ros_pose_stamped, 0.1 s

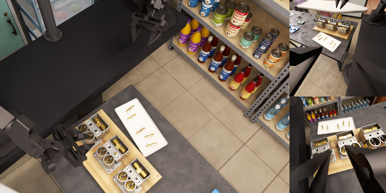R 393 -275 991, 15 69 -71, 99 -15 6, 32. L 240 145 1049, 32 -75 -58, -94 -20 -26, 66. Camera 719 -454 1914, -29 42 -86, 73 68 8
right_pose: {position: {x: 0.3935, y: -0.2750, z: 0.9911}, orientation: {x: -0.693, y: -0.614, z: -0.305, w: 0.225}}
right_gripper: {position: 0.0320}
left_pose: {position: {x: 0.2403, y: 0.1446, z: 1.0492}, orientation: {x: 0.652, y: -0.605, z: 0.418, w: 0.187}}
left_gripper: {position: 0.0660}

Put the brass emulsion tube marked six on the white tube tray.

right_pose: {position: {x: 0.4167, y: -0.2696, z: 0.9663}, orientation: {x: -0.687, y: -0.622, z: -0.291, w: 0.238}}
left_pose: {position: {x: 0.2402, y: 0.1447, z: 1.0491}, orientation: {x: 0.652, y: -0.604, z: 0.418, w: 0.188}}
